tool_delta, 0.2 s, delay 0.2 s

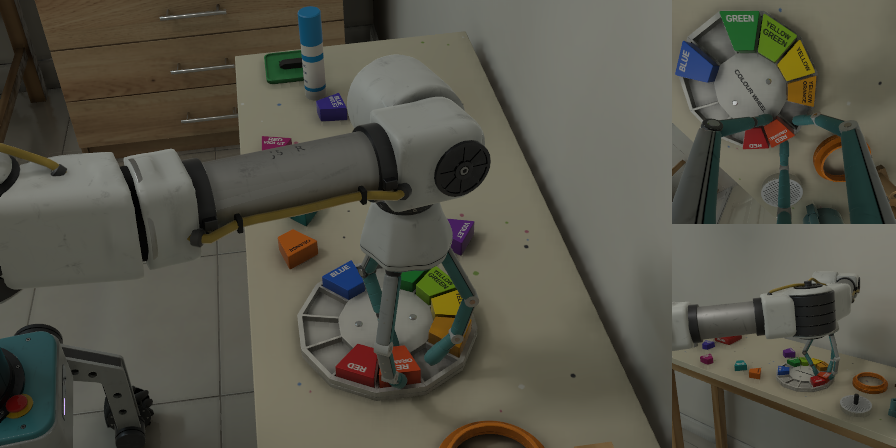R 35 704 597, 1 100 -7, 58 -7 -81, 38, tips 0 -27 199, 19 11 198, -23 14 199. Camera 1513, -4 65 76, 100 6 0

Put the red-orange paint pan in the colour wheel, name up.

R499501502507505500485t500503499i500500501m504494499
